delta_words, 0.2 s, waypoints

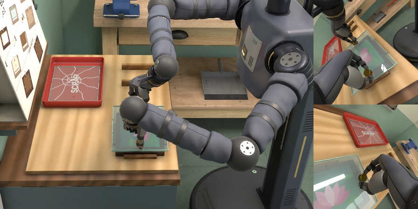R -25 1023 1381, 0 100 0, -66 0 75, 12, tips 16 28 124, 16 65 124, 7 45 62, -10 43 56, -22 42 51. L -16 1025 1204, 0 100 0, -4 0 -100, 10, tips 18 -29 124, 16 -65 125, 7 -45 62, -10 -43 56, -22 -42 51. Base. Camera 1092, 2 59 81, 100 -3 0

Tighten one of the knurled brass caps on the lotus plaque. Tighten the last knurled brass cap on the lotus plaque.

R left 1 away 1 ccw 27 open 1t501501500i500501500m500499501r500500500l500500500 L away 1 ccw 27 open 3t499501500i499498500r500501501l500500500 B500500500
